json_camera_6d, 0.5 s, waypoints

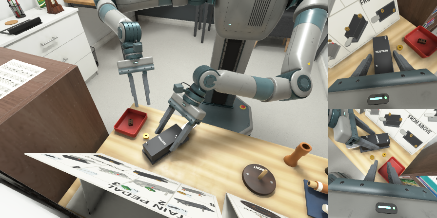R -83 -24 681, 15 97 21, -97 19 -17, 35. L 7 110 642, -49 81 31, -60 -57 56, 80. Base. Camera 590, -3 -68 -73
{"right": {"position": [-0.083, -0.024, 0.681], "rotation": [0.203, 0.176, -0.963, -0.968, 0.187, -0.170], "gripper": 0.035}, "left": {"position": [0.007, 0.110, 0.642], "rotation": [-0.634, -0.094, -0.768, -0.596, -0.574, 0.562], "gripper": 0.080}, "base": [0.000, 0.000, 0.000]}

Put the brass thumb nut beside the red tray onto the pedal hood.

{"right": {"position": [-0.076, 0.034, 0.647], "rotation": [0.768, 0.289, -0.571, -0.633, 0.474, -0.612], "gripper": 0.035}, "left": {"position": [0.073, 0.085, 0.569], "rotation": [-0.636, -0.097, -0.766, -0.592, -0.575, 0.565], "gripper": 0.080}, "base": [0.001, 0.000, 0.000]}
